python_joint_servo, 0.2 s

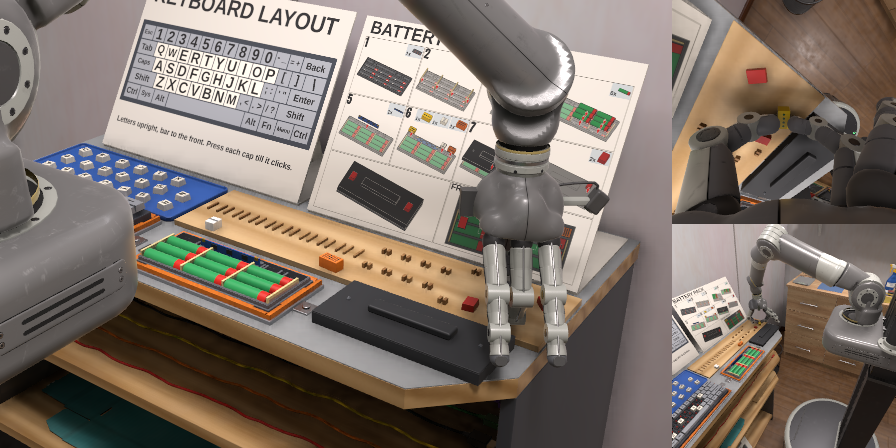R joints -9 66 -41 88 33 56 82, 618 -203 23, -6 -4 -100, -83 -56 7, 8, tips 0 -17 157, 30 120 161, 0 14 160, -30 119 162. Torso joints 829. Base. Camera -289 -550 589, 76 49 -43, 55 -83 2
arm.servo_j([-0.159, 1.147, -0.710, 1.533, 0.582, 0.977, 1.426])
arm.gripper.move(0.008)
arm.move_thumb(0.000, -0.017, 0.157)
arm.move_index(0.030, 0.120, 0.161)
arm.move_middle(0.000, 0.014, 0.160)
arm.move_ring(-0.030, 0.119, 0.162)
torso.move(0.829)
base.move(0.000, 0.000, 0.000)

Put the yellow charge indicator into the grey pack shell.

arm.servo_j([-0.160, 1.145, -0.711, 1.534, 0.580, 0.979, 1.427])
arm.gripper.move(0.000)
arm.move_thumb(0.000, -0.015, 0.156)
arm.move_index(0.030, 0.112, 0.167)
arm.move_middle(0.000, 0.009, 0.157)
arm.move_ring(-0.030, 0.111, 0.167)
